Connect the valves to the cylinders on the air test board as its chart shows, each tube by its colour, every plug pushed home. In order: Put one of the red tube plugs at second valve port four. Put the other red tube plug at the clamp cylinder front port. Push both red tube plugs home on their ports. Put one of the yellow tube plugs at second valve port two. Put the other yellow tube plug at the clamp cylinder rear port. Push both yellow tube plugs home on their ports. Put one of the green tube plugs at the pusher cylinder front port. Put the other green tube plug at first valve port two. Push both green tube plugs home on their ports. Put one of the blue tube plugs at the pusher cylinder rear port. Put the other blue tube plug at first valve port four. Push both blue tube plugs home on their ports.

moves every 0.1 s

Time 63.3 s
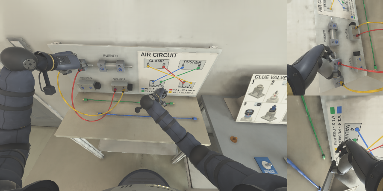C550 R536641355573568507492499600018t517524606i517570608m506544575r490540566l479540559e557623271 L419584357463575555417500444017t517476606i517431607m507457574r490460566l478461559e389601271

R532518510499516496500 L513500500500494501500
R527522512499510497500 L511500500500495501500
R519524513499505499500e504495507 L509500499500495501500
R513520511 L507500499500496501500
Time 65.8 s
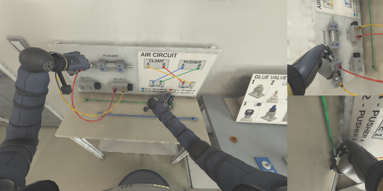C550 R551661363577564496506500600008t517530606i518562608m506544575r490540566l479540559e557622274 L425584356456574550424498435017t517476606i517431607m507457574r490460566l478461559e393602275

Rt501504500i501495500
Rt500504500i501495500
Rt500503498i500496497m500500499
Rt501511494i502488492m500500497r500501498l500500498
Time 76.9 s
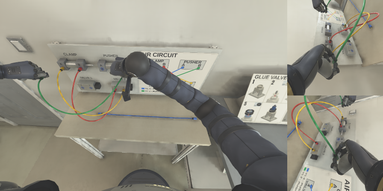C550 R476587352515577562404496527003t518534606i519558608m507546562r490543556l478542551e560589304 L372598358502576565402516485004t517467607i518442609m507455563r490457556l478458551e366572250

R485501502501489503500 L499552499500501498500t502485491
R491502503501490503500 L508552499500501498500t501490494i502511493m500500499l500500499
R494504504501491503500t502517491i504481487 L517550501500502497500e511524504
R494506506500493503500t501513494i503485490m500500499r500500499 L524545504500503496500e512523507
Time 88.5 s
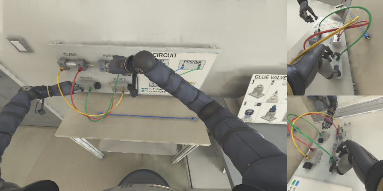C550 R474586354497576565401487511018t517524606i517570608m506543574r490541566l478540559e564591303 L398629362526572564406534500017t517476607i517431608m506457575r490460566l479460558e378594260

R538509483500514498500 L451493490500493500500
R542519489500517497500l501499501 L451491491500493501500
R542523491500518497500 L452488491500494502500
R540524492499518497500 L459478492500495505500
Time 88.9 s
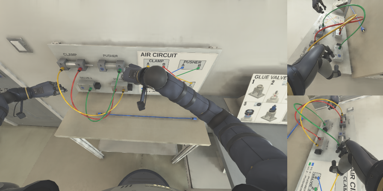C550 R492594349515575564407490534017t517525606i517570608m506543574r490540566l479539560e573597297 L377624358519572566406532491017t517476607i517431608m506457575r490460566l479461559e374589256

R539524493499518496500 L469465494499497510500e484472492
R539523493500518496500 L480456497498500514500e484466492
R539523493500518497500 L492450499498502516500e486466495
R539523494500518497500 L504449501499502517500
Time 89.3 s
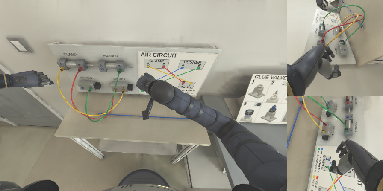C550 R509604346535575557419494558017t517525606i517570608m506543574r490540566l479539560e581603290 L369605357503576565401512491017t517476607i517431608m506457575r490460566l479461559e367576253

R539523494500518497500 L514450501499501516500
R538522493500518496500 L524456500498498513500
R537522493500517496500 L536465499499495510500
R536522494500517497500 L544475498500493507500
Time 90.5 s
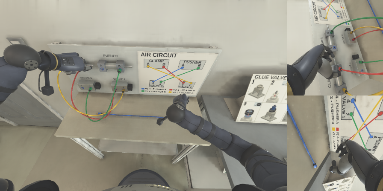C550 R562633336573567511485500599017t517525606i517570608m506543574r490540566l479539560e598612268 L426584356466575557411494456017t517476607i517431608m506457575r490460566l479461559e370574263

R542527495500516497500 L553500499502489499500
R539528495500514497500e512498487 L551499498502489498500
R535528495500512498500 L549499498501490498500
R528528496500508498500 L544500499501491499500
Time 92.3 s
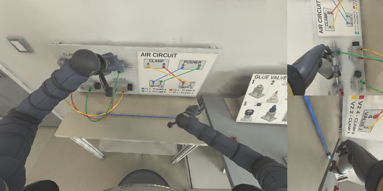C550 R584655332576564495507500600017t517525606i517570608m506543574r490540566l479539560e605612257 L460584354455574550424498435017t517476607i517431608m506457575r490460566l479461559e397586293

hold
R501501500
R501508500
R500515501
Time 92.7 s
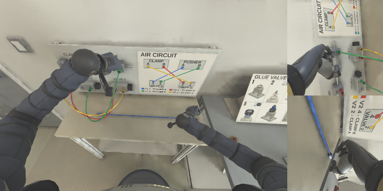C550 R584657332576564495507500600017t517525606i517570608m506543574r490540566l479539560e605612257 L460584354455574550424498435017t517476607i517431608m506457575r490460566l479461559e397586293

R499516501
R499512500
R500506499
hold
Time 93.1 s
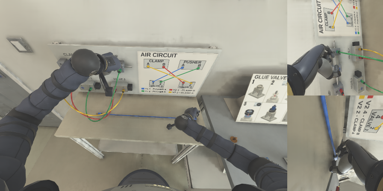C550 R584661333576564495507500600017t517525606i517570608m506543574r490540566l479539560e603614256 L460584354455574550424498435017t517476607i517431608m506457575r490460566l479461559e397586293

hold
R500500500t501504500i501495500
hold
Ri500495500
Rt500503500i500495500
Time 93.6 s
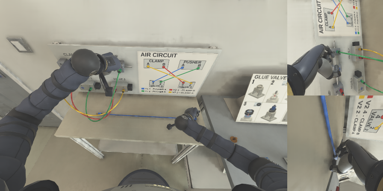C550 R584661333576564495507500600011t517528606i518565608m506543574r490540566l479539560e603614256 L460584354455574550424498435017t517476607i517431608m506457575r490460566l479461559e397586293

Ri500495500
Rt500502500i500495500
Rt500503500i500495500
Rt500503500i500495500
R500501500t500499500i500499500
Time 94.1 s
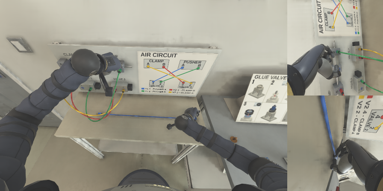C550 R584661333576564495506500600006t517531607i518560608m506543574r490540566l479539560e603614256 L460584354455574550424498435017t517476607i517431608m506457575r490460566l479461559e398586293

Rt501507496i501492495m500500499r500500499l500500499
Rt502516491i503485490m500500497r500500497l500500497
Rt503521488i504481487l501500497
R500498500t502518490i503483489m500500497r500500497 L505500500501499499500
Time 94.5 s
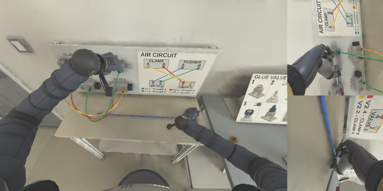C550 R584661333576564495507500600003t517533606i520559607m506543571r490540564l479539557e603614256 L460584354455574550424498435017t517476607i517431608m506457575r490460566l479461559e397586293

R500495499t503519489i503482488m500500497r500500497l501501497 L513500499503498498500
R503489500t502517490i502483489m500500497 L523500498505497496500
R508486500t502513493i502487492m500500497r500500497 L534500498508495493500
R515487499t500508495i502491495m500500497r500501497l500500498 L540506496509492493500
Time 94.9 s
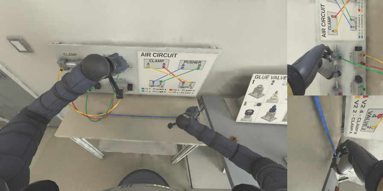C550 R585657333576564495506500600003t519533606i519559607m506543568r490540561l479540554e605612256 L469584354458573554427508432017t517476607i517431608m506457575r490460566l479461559e405589296

R524491498t500507496i501492496m500500497l500500498e519486495 L542517493508489494500
R530494499m500500497r500501497l500500498 L536531490506486497500
R534495499l500501498 L524543489503484501500
R535495498m500501498r500501498 L513549488500484503500e525520494
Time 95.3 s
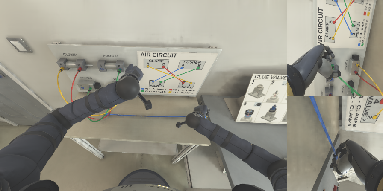C550 R597654332576564495506500600003t519533606i518559607m506543564r490541557l479540552e613606253 L483596350450570551443517420017t517476607i517431608m506457575r490460566l479461559e421598297

R535494498 L505551488497485504500
R535495498 L500551488496485505500
R535495498t499507495m500501499r499502499l500501500 L498552488495485506500
R535495498 L497552489495486506500
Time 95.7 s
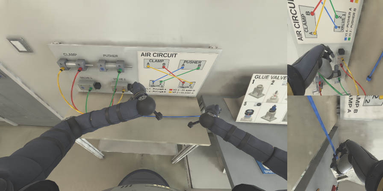C550 R613652331576564495506500600004t519533606i518559607m506545563r490542556l478541551e622598248 L484619344435569534462509408017t517476607i517431608m506457575r490460566l479461559e430607293

R533495498 L497552490495486505500e515516487
R529495498500499500500 L495550491496486505500e514514488
R525496498 L493548492497487504500e513513487
R521497498 L491542494497489502500
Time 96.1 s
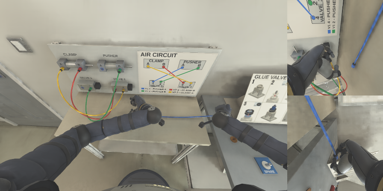C550 R626650330576564496506500600004t518533606i518559608m506545562r490543556l478542551e627590244 L481641339425565515482502402017t517476607i517431608m506457575r490460566l479461559e436613287

R518497499 L489535497498491501500
R515497500 L489526500500493500500
R512498500 L491519501500495500500
R507499499 L494512500500497500500
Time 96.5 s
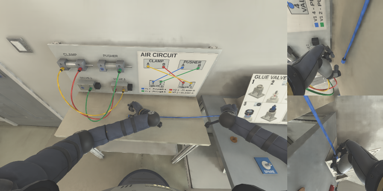C550 R633649330576564496506500600004t518533606i518559608m506545562r490543556l478542551e630586242 L477653338423564505493500400017t517476607i517431608m506457575r490460566l479461559e437617283

hold
L499500500
hold
hold
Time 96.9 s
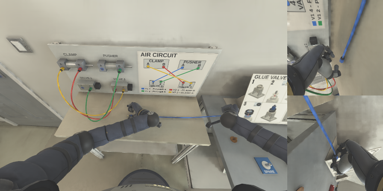C550 R634649330576564496506500600004t518533606i518559608m506545562r490543556l478542551e630585242 L477654338423564505494500400017t517476607i517431608m506457575r490460566l479461559e437617282

R500500500 L500508498500499500500
L500516497
L500517497
L500513499
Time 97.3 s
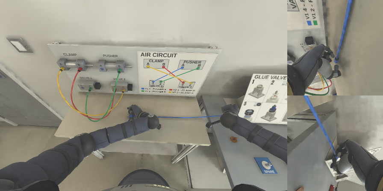C550 R634649330576564496506500600004t518533606i518559608m506545562r490543556l478542551e630585242 L476660337423564504495500400017t517476607i517431608m506457575r490460566l479461559e438618281

L500507500
hold
hold
Lt500496500i500504500
Lt500495500i500505500
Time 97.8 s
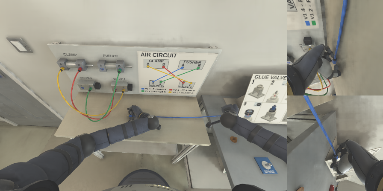C550 R634649330576564496506500600004t518533606i518559608m506545562r490543556l478542551e630585242 L477661337423564504495500400014t517474607i517432608m506457575r490460566l479461559e439619280

Li500505500
Li501505500
Li500505500
Lt500498500i500505500
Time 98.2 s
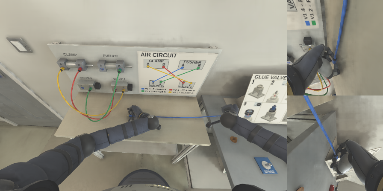C550 R634649330576564496506500600004t518533606i518559608m506545562r490543556l478542551e630585242 L477661337423564504495500400008t517470607i518438608m506457575r490460566l479461559e438619280

Lt500497500i500505500
Lt501496500i501505500
Li501506500
Lt501495497i501506496m500500498r500500499
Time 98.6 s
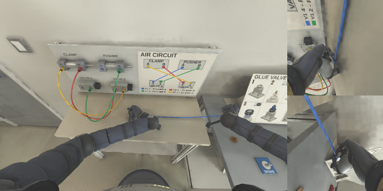C550 R634649330576564496506500600004t518533606i518559608m506545562r490543556l478542551e630585242 L477661338423564504495500400004t518468607i518442609m506457575r490460566l479461559e438619280

Lt501488492i502512491m500500497r500500497l500500498
Lt502480488i504518486m500500497
Lt502484491i504515490m500500497r500500497l501500497
L501495500t501489494i503512493m500500497r500500497
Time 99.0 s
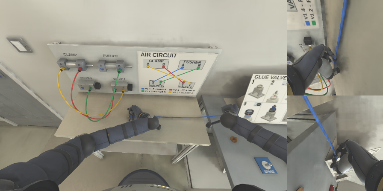C550 R634649330576564496506500600004t518533606i518559608m506545562r490543556l478542551e630585242 L477661337423564504495500400003t518467607i518442608m507457571r490460563l479460556e438619280

L501490500t501492495i502509494m500500497l501499498
L502487500t500492495m500500497r500500497l500500498
L501488500m500500497l500500498
L501492500m500500497r500499497l500500498
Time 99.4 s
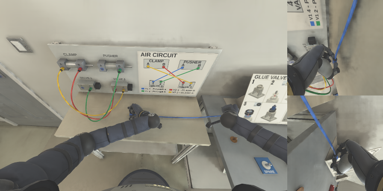C550 R634649330576564496506500600004t518533606i518559608m506545562r490543556l478542551e630585242 L477656337423564504495500400003t518467606i519441608m507456567r490460560l479460554e438618281

hold
Li502510495m500500497r500499498l500499498
hold
R499498501 L500498500m500499498r500499498
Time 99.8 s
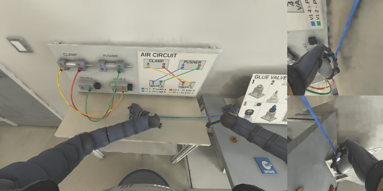C550 R634649330576564496506500600004t518533606i518559608m506545562r490543556l478542551e630585242 L477656337423564504495500400003t518467606i519441608m507456564r490459557l478459552e438618281

R497491503499498500500 L501489501499503499500e495495506
R494481506498495500500 L502479503499507499500m500499499l500499499
R491470509496493500500 L503468505499511499500r499498499
R488462511495491501500 L503458506498514498500
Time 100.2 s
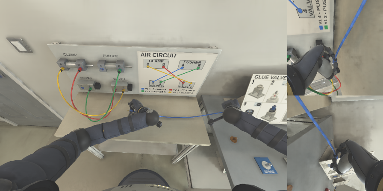C550 R631639333577564499498505600004t518533606i518559608m506545562r490543556l478542551e631582242 L479645339425565512482499402003t518467606i519441608m507455563r490458556l478458551e435615284

R487457513494490501500 L504451507497516498500
R487454514494489501500 L504448508497517498500e484481518
R486454514494489501500 L505448508498517498500e484479518
R486453514494489501500t498507495 L504447508498518498500t500491495i501511494e486479517
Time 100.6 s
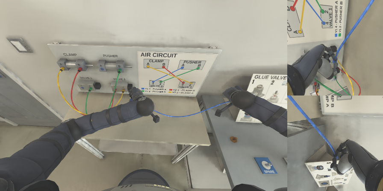C550 R624619339575565506481513597004t518533606i518559608m506545562r490543556l478542551e634574245 L481622343433568529458496410003t518467606i519441608m507455563r490457556l478458551e427608292

R485453514494489501500 L504447508497518498500t500492495i501510494e487479516
R483454514494488501500t499508495i502490495 L502448508497518497500i502511494e488478515
R478456514494488501500t500507495i502491495 L497450508498518497500t501489494i503513492
R473458513494488501500t500508495i502490494e494499524 L491452508498517497500t501487493i503515491
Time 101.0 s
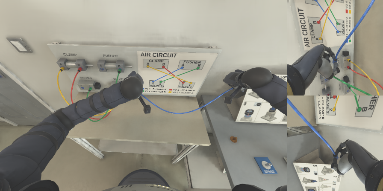C550 R616600346573567513464521591004t517533606i519559608m506545562r490543556l478542551e633572251 L481600347445572543434495425003t518467606i519442608m507455563r490457556l478458551e421598298

R465462512496488501500t500506496i502491495 L484458508498516497500t502485491i503516489
R459468510497488502500 L477465508498515497500t502483489i504518487
R454476507498489503500 L470473506499513497500t502481488i505520486
R451483504499490503500 L465481505500511497500
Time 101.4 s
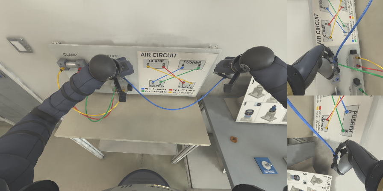C550 R598587350567570523448524582004t516534606i519559608m506545562r490543556l478542551e628573264 L471586351459575552420497441003t519467607i518442608m507455563r490457556l478458551e409591297

R448491502500491503500 L461489503500508498500
R447496501501492503500 L458495503500507498500t501482489i504518488
R447499500501492503500 L458498503500506498500t501483489i504517488
R447500499501492503500 L457500502500505498500t500487492i503514491m500499499r500499499l500500499
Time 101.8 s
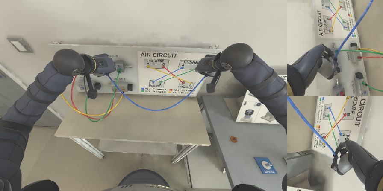C550 R574586351561573532437520575004t516534606i519559608m506545562r490543556l478542551e620578276 L454584352466576556414499449003t519467607i518442608m507455563r490457556l478458551e391588286

R447500499502493503500 L457500502500505498500t499492495i502510495
R448500500502493503500 L457500502501506498500
R448500500501492504500 L457500502501506497500
R447500499501492504500 L457500502500505497500
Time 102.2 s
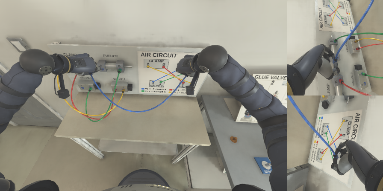C550 R551586351553575540428515567003t516534606i519559608m506545562r490543556l478542551e608582287 L435584354474576559410503457004t518467607i518442608m507454562r490456555l478458550e376583269

R447501499502493503500 L458500502500505498500
R448500500502493503500t502506496 L458500503500505498500
R448500500501492504500 L457500503500505498500
R448501499501492504500 L457500502501506498500
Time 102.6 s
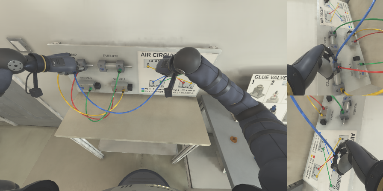C550 R527586351545576547420510559004t517534606i519559608m506545562r490543556l478542551e594584297 L417584355481577561407506464004t518467607i518442608m507454562r490456555l478458550e367575255

R448501499502492503500 L457500502501506498500
R448500500502492503500 L457499502500505498500
R447500500502492504500 L458500502500505498500
R447501500502492504500 L458500503501506498500
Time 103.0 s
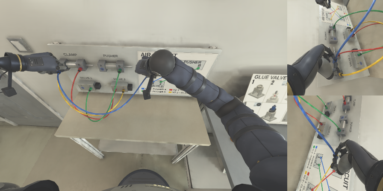C550 R504586352535577554413505550004t518533606i519559608m506545562r490543556l478542551e578586303 L398584356489577563404509472004t518467607i518442608m507454562r490456555l478458550e364570248

R448501500502492504500t501508495i501490495 L458501503501506498500
R448500500502492503500t501510494i501488493 L459503502500505498500
R448500499501492503500t501512493i502486492 L461508502500505499500i502511493m500501501r500501501l501500501
R448500500501491504500t501514492i503485491e468495505 L464513502500505499500
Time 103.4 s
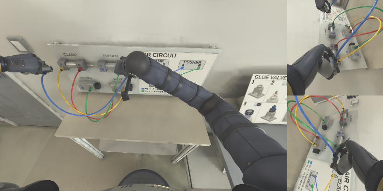C550 R481587352525577559408500539003t518534605i518558607m506545562r490543556l478542551e562585306 L381586357497576565403513481004t518467607i518442608m507455562r490457555l478458550e365573249

R449501501502490504500t501516491i504484490 L468523501500504498500i502510494
R450501502502489504500t501518489i504482488 L473532501500503498500t500490494i502512492
R454501502501489503500e478488504 L482541500500502498500t500493496i502510494
R460501502501489503500t502520488i505479487e487478508 L490548499501502498500
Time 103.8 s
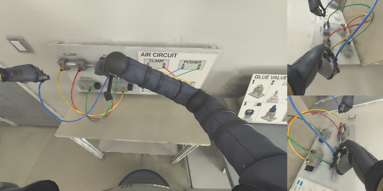C550 R459587353512576563403496524002t518534605i518558607m506545562r490543556l478542551e550581308 L371602357503576565402516485003t518467607i518442608m507455563r490457556l478458551e368579252

R468502503501490503500e493479507 L499552499500501497500
R474503504500490503500e495480506 L506552500500501497500t500492495
R477504506500491503500e495484504 L514550503500502497500
R480506509500492503500e495486503 L522546506500504496500
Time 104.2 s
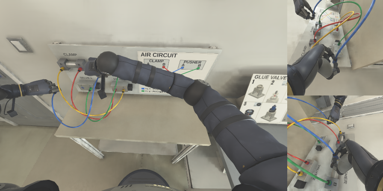C550 R446589355501576565401492511002t519534606i518558608m506545562r490543556l478542551e546573311 L374624358509575565403522488003t518467607i518442608m507455563r490457556l478458551e373590254

R485509512500494503500e496488503 L532536510500506495500
R490512514500496504500e501492502 L539526513500508494500
R495512513500498504500e502492502 L542516514500509494500
R499511513500500503500e502491502 L540508515501508494500
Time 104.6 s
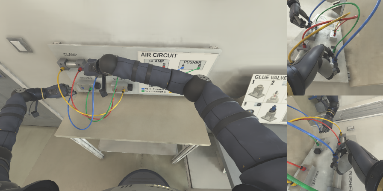C550 R442594361495576565401488506002t519534606i518558608m506545562r490543556l478542551e545568311 L392635364524573564405531500003t518467607i518442608m507455563r490457556l478458551e381597262

R500508515t501518489i505481487e501489502 L531505516500506495500
R500506516500500501500t500514492i503484490m500500499l500500499e500487502 L520503517500504497500
R500502515t499510495i502488493r500501499e498487502 L510501516500502499500
R501500512500500501500t499508496i502489494e500491501 L503500512500501500500
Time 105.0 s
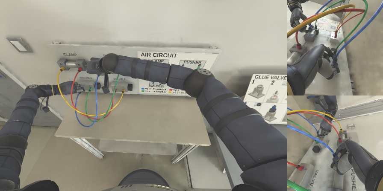C550 R442596368494576565401487506002t518534606i518558608m506545562r490544555l478542550e545563312 L400636370530572563406534505003t518467607i518442608m507455563r490457556l478458551e388598271

R501499506e499495501 L501499506
Rm500500501
hold
hold
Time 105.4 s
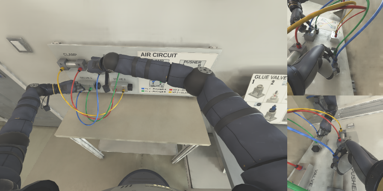C550 R442596369493576565401486506003t517534606i518558609m506545562r490544555l478542550e545562313 L400635372530572562406534506003t518467607i518442608m507455563r490457556l478458551e388597274

L499500500
hold
hold
R501500499
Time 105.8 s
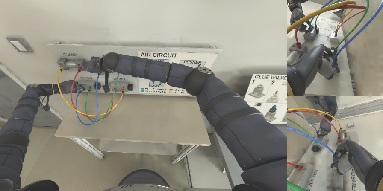C550 R442596369493576565401486506003t517534606i518558609m506545562r490544555l478542550e545562313 L399636372530572562406534505003t518467607i518442608m507455563r490457556l478458551e388597274

hold
hold
hold
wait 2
R500502501 L501500501
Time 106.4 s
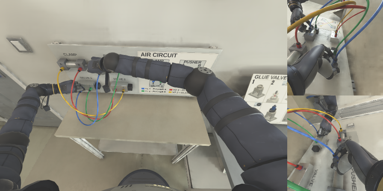C550 R442596369493576565401486506003t517534606i518558609m506545562r490544555l478542550e545562313 L400636372530572562406534506003t518467607i518442608m507455563r490457556l478458551e388597274

R500504502 L501500503
R500503503 L501500504
R501501503 L500500503
R501500503 L500500502
